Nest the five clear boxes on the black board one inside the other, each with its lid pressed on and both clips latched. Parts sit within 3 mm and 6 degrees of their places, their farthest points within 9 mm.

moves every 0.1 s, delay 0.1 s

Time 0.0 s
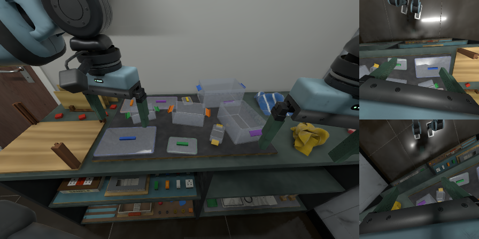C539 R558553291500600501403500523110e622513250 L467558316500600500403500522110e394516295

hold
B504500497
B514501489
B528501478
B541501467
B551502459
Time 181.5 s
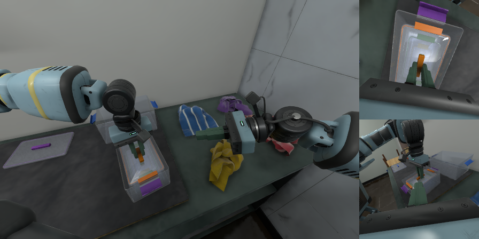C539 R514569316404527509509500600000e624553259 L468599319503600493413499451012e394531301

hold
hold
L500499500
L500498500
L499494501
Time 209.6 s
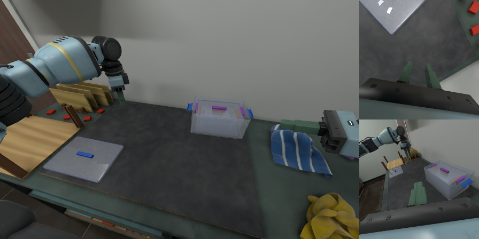C539 R572562321419526553554500584000e643549219 L438584377497600500459499591032e406537308

L486509481500507500500
L481514473500510500500
L477519467500513499500
L474523463499515499500
L474523462499515499500
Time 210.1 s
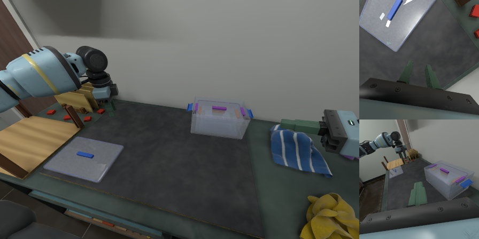C539 R572562321419526553554500584000e644549219 L429591363498600500477499597032e390541300

L474524461499515499500e465507468
L474525461499516499500
L474524462499516499500
L474523463500515499500
L477521467500513500500
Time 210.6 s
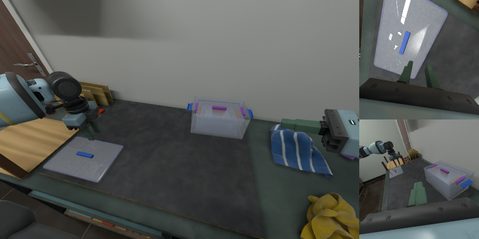C539 R572561321419526553554500584000e644549219 L414604341500600500507500600032e371546281

L481517473499510500500
L487512482499507500500
L492508489500505500500
L496503495
hold
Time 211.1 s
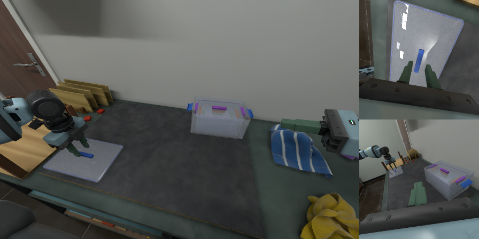C539 R572561321419526553554500584000e644549219 L407611330500600500522500598032e363548267

L500500500
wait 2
L500504500
L500507500
L500510500499500499500
L501511501
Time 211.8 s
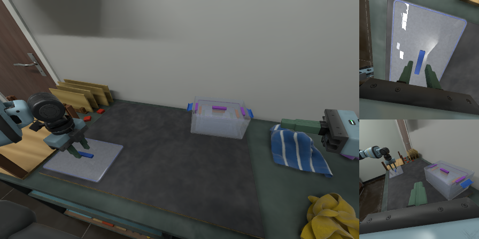C539 R572561321419526553554500584000e644549219 L406613330500600499522501598032e363548267

L501510500500500500500
L500508500
hold
L500501500
L500500500500500500468
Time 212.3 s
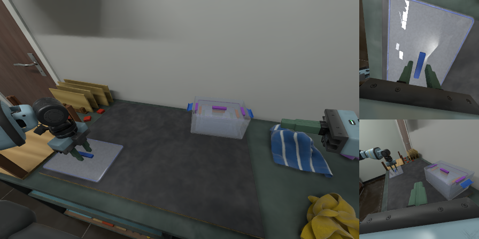C539 R572561321419526553554500584000e644549219 L406617330500600499522501598032e363549268

hold
hold
hold
hold
hold
L500495500
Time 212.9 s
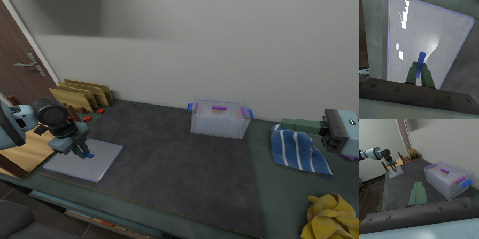C539 R572561321419526553554500584000e644549219 L406617330500600499522501598013e363549268

L500490500
L500482500
L500474500
L500465500
L500459500
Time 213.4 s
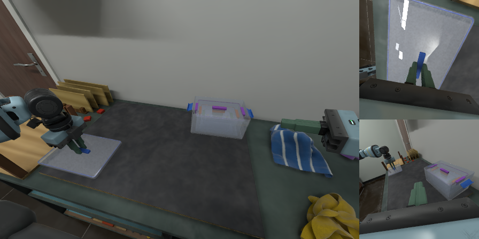C539 R572561321419526553554500584000e644549219 L407608330500600499522501598013e363548267

L500456500
L500457500e501491503
L500463500e502491505
L501471500e502494505
L500480501e502497504
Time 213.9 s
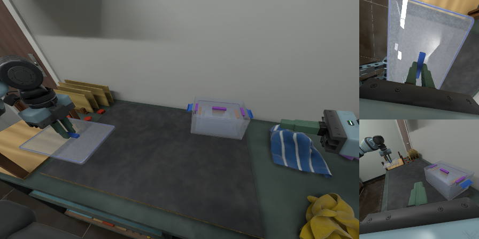C539 R572562321419526553554500584000e644549220 L407586330500600499522501598013e363545268

L500487501e501497503
Le500498502
L500499500
hold
hold
B500500497
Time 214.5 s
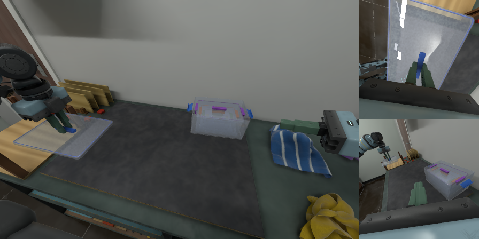C539 R572562321419526553554500584000e644549220 L407582331500600499522501598013e364544269

B500500487
B500500474
B500500461
B500501450
B501501440
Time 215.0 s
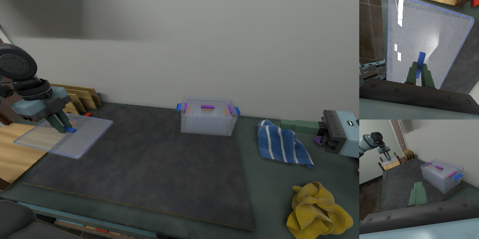C539 R572562321419526553554500584000e643549222 L407582331500600499522501598013e363544267

B501501433
B500500429
B500500427
B501500427
B501501430
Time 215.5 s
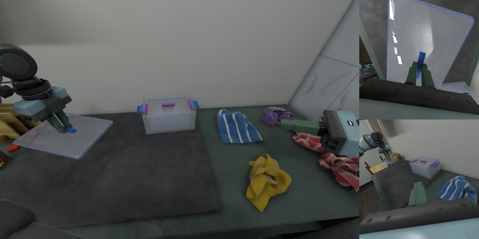C539 R572562321419526553554500584000e643549224 L407582331500600499521501598013e362544265

B500501437
B500501445
B500500455
B500500466
B500500479
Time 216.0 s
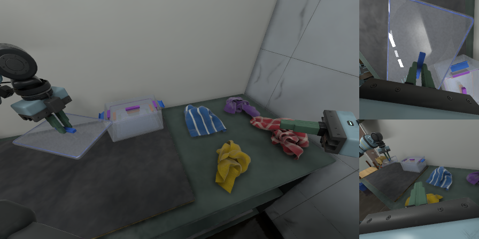C539 R572562321419526553554500584000e643549222 L407582331500600499521501598013e363544268

hold
hold
hold
hold
hold
L501498501
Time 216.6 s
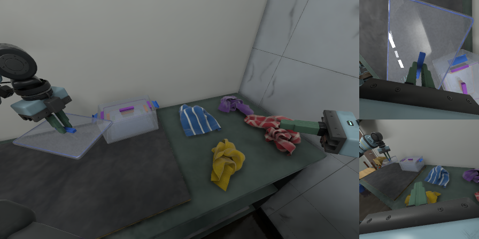C539 R572562321419526553554500584000e644549220 L407582331500600499521501598013e364544269

L502497503500499500500
L507497510500496500500
L513497518500493500500
L519499527500489500500
L525501534500486500500
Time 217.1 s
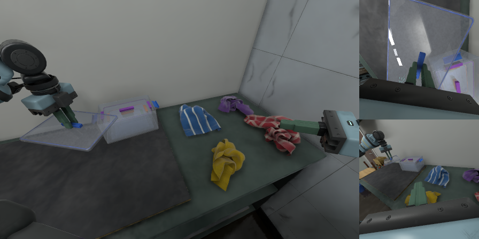C539 R572562321419526553554500584000e644549220 L411580337501600499514501599013e367543274

L528503539500485500500
L530504541501484500500e531495536
L530505542501483500500e534494534
L530505542501483501500
L530506541501483500500
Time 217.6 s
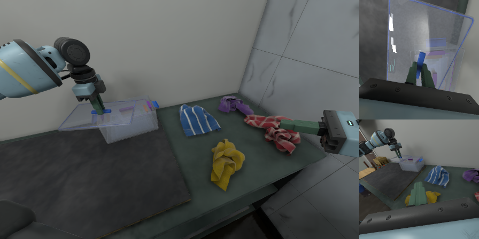C539 R572562321419526553554500584000e644549220 L426583359500600499483501599013e382541294

L528506539501484500500
L523506533501487500500
L518505525501491500500
L510504516501494500500
L505503508
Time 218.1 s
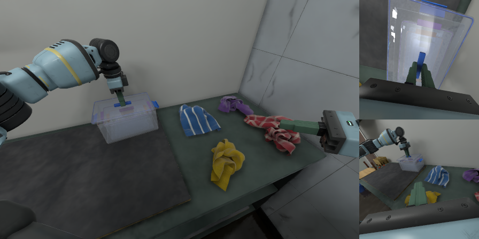C539 R572562321419526553554500584000e643549220 L439586376500600500460500592013e403541307

L501502503500499500500
hold
hold
hold
L501502500
L501504500
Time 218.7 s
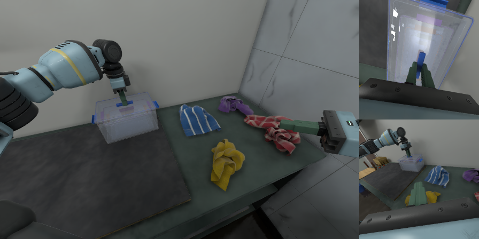C539 R572562321419526553554500584000e644549220 L440587378500600500458500591013e406541309

L501507500
L500509500
L500513500
L500515500e498503499
L500514500
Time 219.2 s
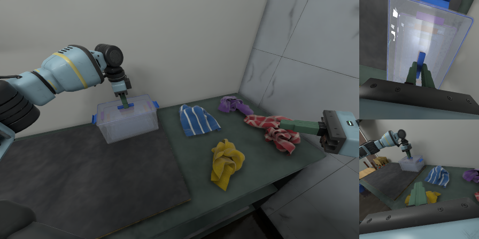C539 R572562321419526553554500584000e644549220 L440591378500600500458500591013e406543309

hold
hold
hold
hold
R495502501500498500500
R485506501499493499500
